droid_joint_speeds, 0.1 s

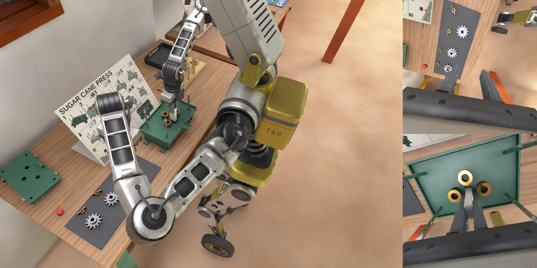R joints 106 19 -116 113 -84 64 95, 354 -37 152, 1 1 -100, -10 -100 -1, 13. L joints 119 78 -99 123 -74 103 -44, 330 319 307, 0 0 -100, -100 1 0, 42. Torso joints 453. Base. Camera -20 646 975, 20 -58 -79, -92 -38 5

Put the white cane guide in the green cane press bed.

[-0.04, -0.10, -0.03, -0.07, -0.03, 0.02, 0.04, 0.77, 0.00, 0.01, 0.00, 0.00, 0.00, 0.00, -0.01, 0.62, 0.000, 0.000, 0.000, 0.00]
